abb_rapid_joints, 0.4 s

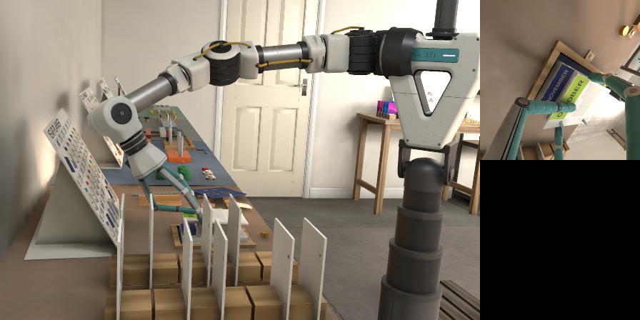R joints 85 50 -117 43 -50 95 30, 511 -400 846, -42 40 -82, -59 57 57, 88, tips 0 23 184, 57 29 202, -56 30 202. Torso joints 369. Base. Camera 1400 330 1222, -82 -54 -19, -56 82 6
MoveAbsJ [84.5,50.4,-116.9,43.4,-50.3,94.8,30.1], vmax, fine, tool0;
g_MoveTo 88.2;
Set_thumb [0.0,23.4,184.0];
Set_index [57.3,29.4,202.4];
Set_middle [-56.4,29.7,202.3];
Set_torso [369.3];
Set_base [0.0,0.0,0.0];

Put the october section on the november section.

MoveAbsJ [82.2,49.1,-116.8,41.2,-49.8,93.8,28.8], vmax, fine, tool0;
g_MoveTo 73.5;
Set_thumb [0.0,23.0,184.3];
Set_index [47.4,27.9,202.9];
Set_middle [-46.6,28.1,202.8];
